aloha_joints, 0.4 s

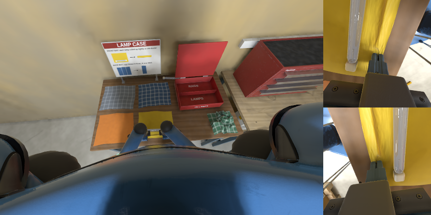R joints -39 -16 109 0 -93 -51, 278 -53 13, 0 1 -100, 100 0 0, 2. L joints -30 -20 112 0 -91 -60, 282 99 13, 1 -1 -100, -100 0 -1, 2. Torso joints 773. Base. Head -6 63. Camera 92 -6 859, 45 -5 -89, -10 -99 0
[-0.522, -0.344, 1.947, 0.002, -1.595, -1.049, 0.02, -0.681, -0.277, 1.895, 0.007, -1.617, -0.890, 0.02, 0.773, 0.000, 0.000, 0.000, -0.102, 1.098]

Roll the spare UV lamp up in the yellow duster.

[-0.521, -0.340, 1.948, -0.002, -1.604, -1.050, 0.00, -0.680, -0.273, 1.896, 0.005, -1.624, -0.891, 0.00, 0.773, 0.000, 0.000, 0.000, -0.102, 1.098]
